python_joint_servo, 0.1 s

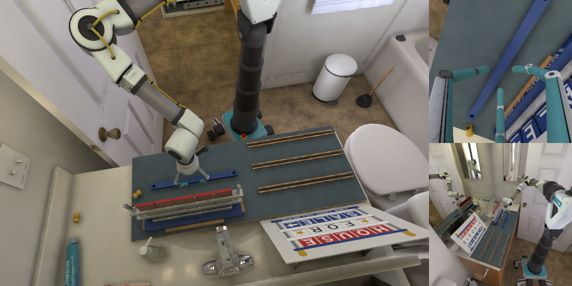R joints 76 78 -118 109 71 -53 54, 397 -489 56, 0 0 -100, 96 -27 0, 56, tips 0 -34 199, 30 18 199, -30 17 199. Torso joints 538. Base. Camera 737 -507 945, -45 16 -88, 42 90 -5
arm.servo_j([1.331, 1.368, -2.060, 1.895, 1.234, -0.917, 0.934])
arm.gripper.move(0.056)
arm.move_thumb(0.000, -0.034, 0.199)
arm.move_index(0.030, 0.018, 0.199)
arm.move_middle(-0.030, 0.017, 0.199)
torso.move(0.538)
base.move(0.000, 0.000, 0.000)

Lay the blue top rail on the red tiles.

arm.servo_j([1.288, 1.329, -2.069, 1.846, 1.222, -0.864, 0.948])
